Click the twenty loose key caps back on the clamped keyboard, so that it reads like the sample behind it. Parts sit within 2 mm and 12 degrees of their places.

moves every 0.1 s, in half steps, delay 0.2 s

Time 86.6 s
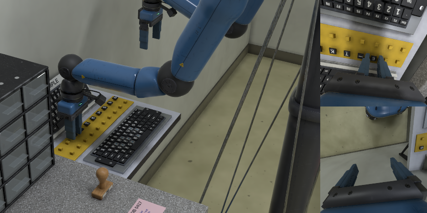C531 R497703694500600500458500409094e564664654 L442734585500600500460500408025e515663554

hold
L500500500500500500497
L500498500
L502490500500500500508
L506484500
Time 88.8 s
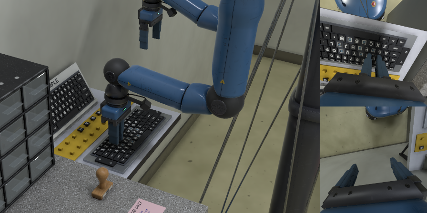C531 R497703694500600500458500409094e564664654 L475731576500600500458500409016e546669540

L500506500500500500510
L500502500500500500509
hold
hold
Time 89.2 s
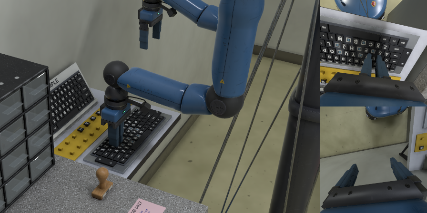C531 R497703694500600500458500409094e564664654 L475733576500600500458500409016e546669540

hold
hold
hold
L500494502
L502490506
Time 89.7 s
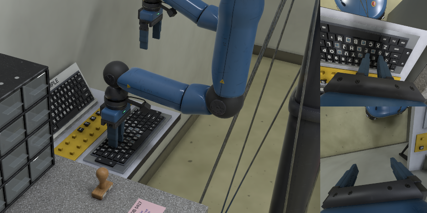C531 R497703694500600500458500409094e564664654 L475733576500600500458500409025e546669541

L507494516
L511500519
L509508513
L504512504
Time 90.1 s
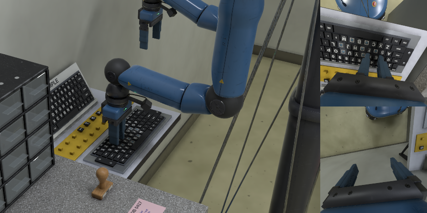C531 R497703694500600500458500409094e564664654 L476732579500600500458500409025e546669541

L500508500
L500506500
hold
hold
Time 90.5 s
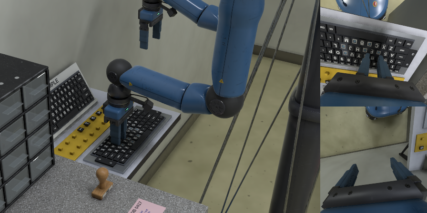C531 R497703694500600500458500409094e564664654 L476733580500600500458500409025e546669541

L500496500
L496488502
L477480510
L455478519
L438484528
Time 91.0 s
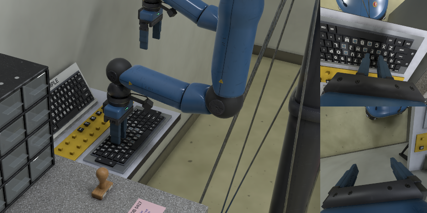C531 R497703694500600500458500409094e564664654 L476732580500600500458500409025e546669541

L424490535
L420496537
L422500535
L434504528
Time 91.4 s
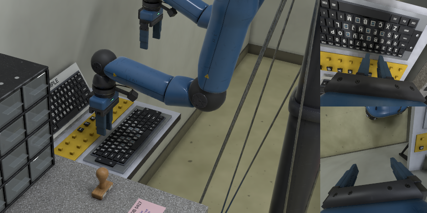C531 R497703694500600500458500409094e564664654 L463728586500600500458500409025e533668548

L449506521
L469506514
L486504507
L496502502
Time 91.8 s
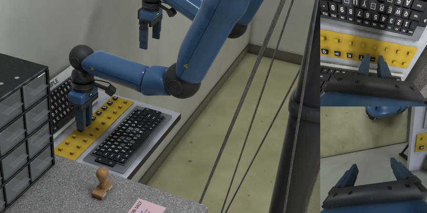C531 R497703694500600500458500409094e564664654 L448730593500600500458500409025e518664555

hold
hold
L500512500
L500522500
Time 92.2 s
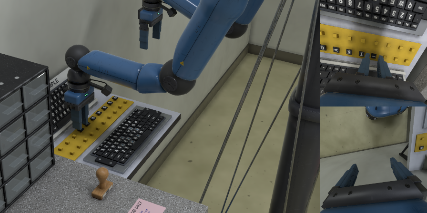C531 R497703694500600500458500409094e564664654 L446730594500600500458500409025e516663556

L500516500
L500508500
hold
L500500500500500500489
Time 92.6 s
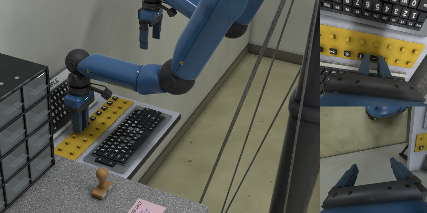C531 R497703694500600500458500409094e564664654 L446734594500600500458500409025e516663557

hold
hold
hold
L502498500
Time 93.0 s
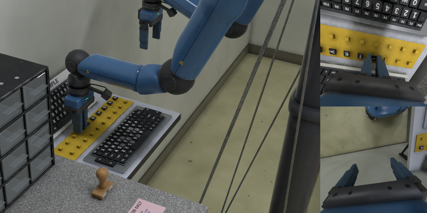C531 R497703694500600500458500409094e564664654 L446734594500600500458500409016e516663557

L502490500
L504482500500494500500
L522482503500472500500
L544484505500446500500
L565486506500426500500
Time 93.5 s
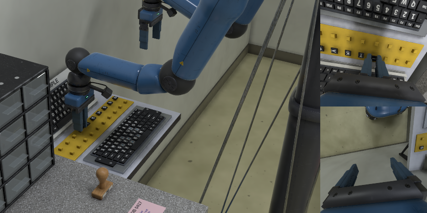C531 R497703694500600500458500409094e564664654 L446732594500600500460500408016e516663556

L577490507502416500500
L581494509502412500500
L579498509500412500500
L577502509500412498500
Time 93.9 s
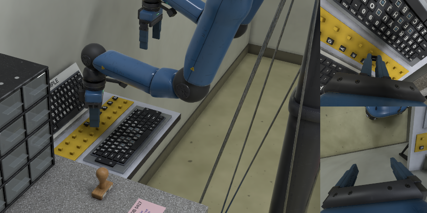C531 R497703694500600500458500409094e564664654 L459729595500600500511500401016e527667552

L575506507500414498500
L567510506500422500500
L553510507502434500500
L532508504502456500500
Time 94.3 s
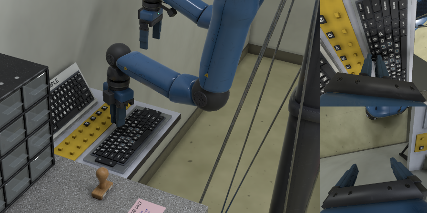C531 R497703694500600500458500409094e564664654 L477729597500600500571500429016e539669546

L514504501500478500500
L506504500
hold
L500500500
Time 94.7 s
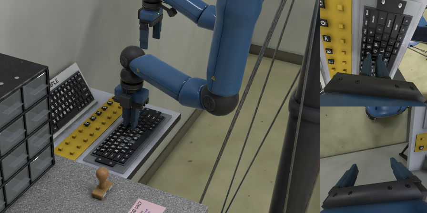C531 R497703694500600500458500409094e564664654 L485731598499600500591501458016e543669543

hold
hold
hold
L500504498
L498510498500502500500
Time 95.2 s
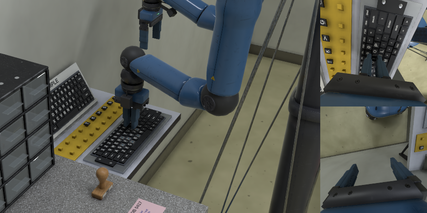C531 R497703694500600500458500409094e564664654 L485731598499600500591501458016e543669543

L498510498
L500506500500500500509
hold
hold
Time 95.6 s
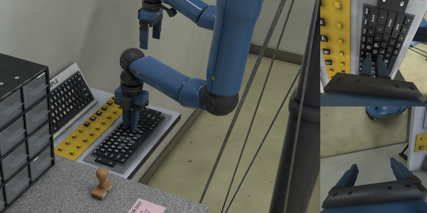C531 R497703694500600500458500409094e564664654 L485733598499600500591500458016e543669543

L500500500
hold
L498494500
L494490502
L487494509
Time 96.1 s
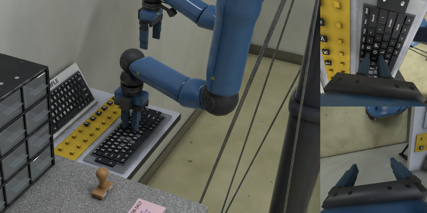C531 R497703694500600500458500409094e564664654 L485733598500600500591500458025e543669543

L481500511
L487506509
L494512504
hold
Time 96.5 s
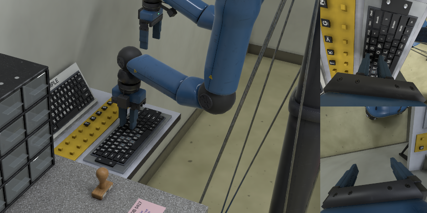C531 R497703694500600500458500409094e564664654 L482732599500600500591500458025e541669545

hold
hold
hold
L500496498
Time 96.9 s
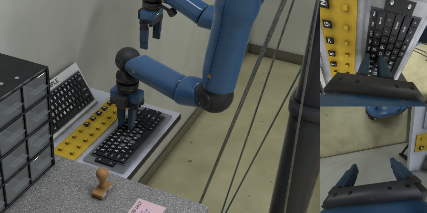C531 R497703694500600500458500409094e564664654 L481733600500600500591500458025e540669546

L498488498500506500500
L482482501500530500500
L464480504500554500500
L450484505500572500500
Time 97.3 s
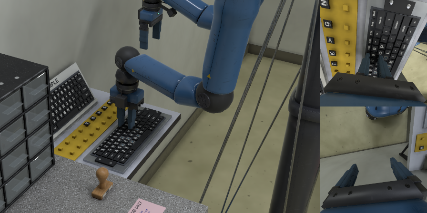C531 R497703694500600500458500409094e564664654 L481732600500600500590500456025e540669546

L440490504500582500500
L436494504500586500500
L436496504500588502500
L436500504500588502500
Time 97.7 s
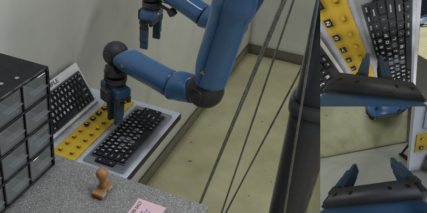C531 R497703694500600500458500409094e564664654 L471729600500600500556500417025e533668551

L440504506500586500500
L448506505500578500500
L458506503500566502500
L474504502500542502500
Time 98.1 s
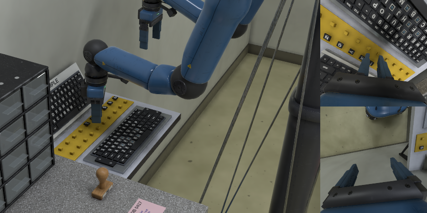C531 R497703694500600500458500409094e564664654 L456729602500600500492500400025e522665557

L488502501498520500500
L496500500500508500500
hold
hold
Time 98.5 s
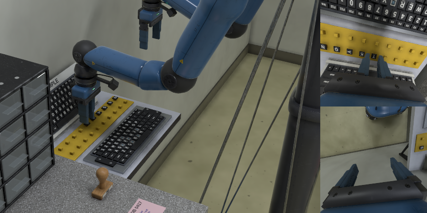C531 R497703694500600500458500409094e564664654 L450730602500600500459500409025e517663559

hold
L502512500
L502524500
L500518500
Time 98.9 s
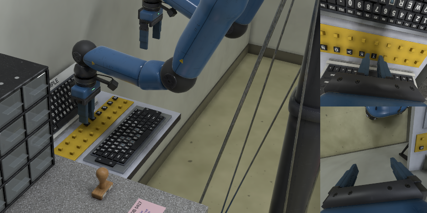C531 R497703694500600500458500409094e564664654 L450730602500600500458500409025e517663559

L500506500
L500502498
L502502498500500500489
hold
